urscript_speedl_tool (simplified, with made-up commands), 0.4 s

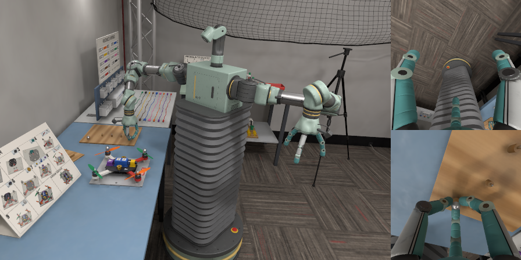R -350 777 1571, 1 100 0, 10 0 100, 14, tips 0 -15 146, 13 8 146, -13 7 146. L 451 506 983, 0 100 0, -53 0 -85, 142, tips 0 82 147, 71 -41 147, -71 -41 147. Base. Camera 810, 3 41 91, 100 -6 0

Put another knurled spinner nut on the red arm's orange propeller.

right: speedl(in_tool([-0.058, -0.153, -0.071, 0.00, 0.01, -0.93]), a=5)
right: rq_move(255)
right: set_thumb([0.000, 0.000, 0.000])
right: set_index([0.000, 0.000, 0.000])
right: set_middle([0.000, 0.000, 0.000])
left: speedl(in_tool([0.000, 0.000, 0.000, 0.00, 0.00, 0.00]), a=5)
left: rq_move(0)
left: set_thumb([0.000, 0.000, 0.000])
left: set_index([0.000, 0.000, 0.000])
left: set_middle([0.000, 0.000, 0.000])
set_base([0.000, 0.000, 0.000])
